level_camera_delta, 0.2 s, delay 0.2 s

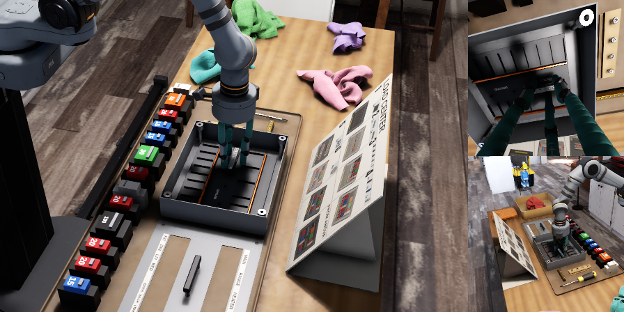R 22 955 1116, 0 100 0, -30 0 95, 39. Base. Camera 1837, 2 65 76, 100 -3 0

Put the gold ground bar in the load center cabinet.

R503479506500500500500
